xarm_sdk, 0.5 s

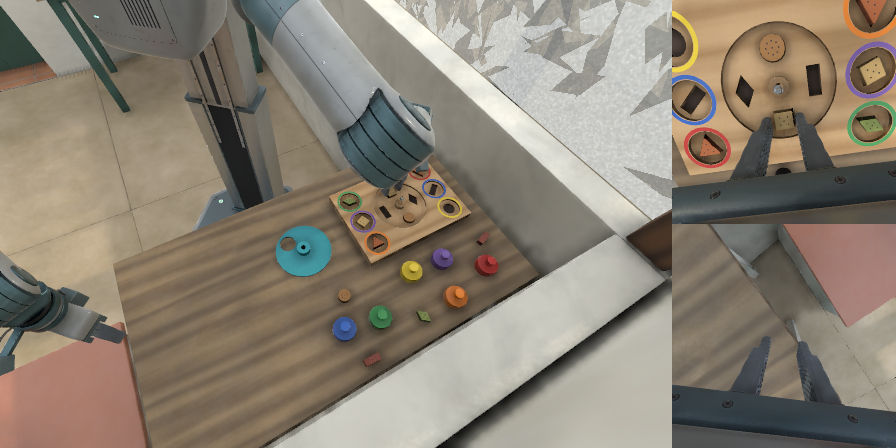R 656 73 99, 0 0 -100, -5 -100 0, 38. L 94 598 45, 0 0 -100, 66 -75 0, 34. Base. Camera 681 547 804, -49 -9 -87, -23 97 3
right.set_servo_cartesian([656.3, 73.3, 99.4, 179.9, 0.0, -2.8])
right.set_gripper_position(254)
left.set_servo_cartesian([93.8, 598.2, 44.6, 180.0, 0.2, 41.1])
left.set_gripper_position(225)
base.move(0.0, 0.0, 0.0)

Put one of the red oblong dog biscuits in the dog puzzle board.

right.set_servo_cartesian([656.5, 72.9, 99.4, 179.9, 0.0, -2.8])
left.set_servo_cartesian([208.0, 605.8, 118.2, 180.0, -3.7, 40.1])
left.set_gripper_position(371)
base.move(0.1, -0.1, 0.0)
